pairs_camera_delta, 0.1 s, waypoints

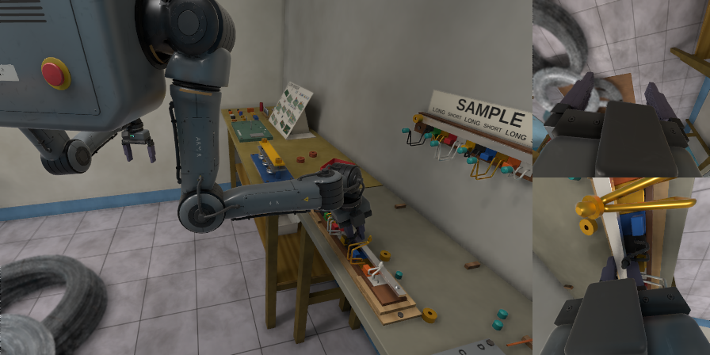R 258 169 809, 30 81 51, -92 38 -6, 21. L -526 -80 1183, 0 89 46, 99 7 -13, 94. Base. Camera 1387, 0 -89 -46

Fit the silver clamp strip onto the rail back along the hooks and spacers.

R: position x=+1 y=+1 z=+1 rotation rx=-0.5 ry=-0.8 rz=+1.7 grip=-20 | L: position x=+0 y=+0 z=+0 | base forward=+0 left=+0 turn_left=+0.0
